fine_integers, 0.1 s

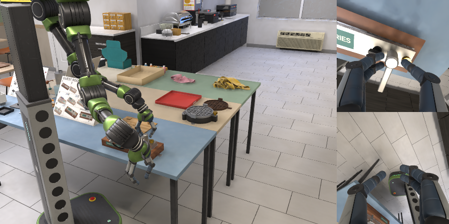R 70 -739 205, 0 0 -100, -100 4 0, 30, tips 0 -24 146, 12 23 147, -12 23 146. L 368 -299 113, -3 1 -100, 61 -79 -3, 36, tips 0 27 145, 12 -26 147, -12 -26 146. Base. Camera -406 -1579 902, 54 74 -40, 80 -60 -2
6982,-73916,20458,21762,-22644,70,3006,0,-2387,14566,1152,2346,14683,-1151,2312,14623,36780,-29923,11349,-29566,-10052,366,3593,0,2685,14519,1152,-2637,14703,-1151,-2599,14629,0,0,0

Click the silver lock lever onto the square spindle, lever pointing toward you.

6994,-73916,20441,21763,-22644,64,3032,0,-2381,14570,1151,2414,14672,-1151,2321,14618,36691,-29908,12326,-29565,-10051,364,3657,0,2717,14526,1152,-2689,14716,-1151,-2666,14660,11,-21,-3
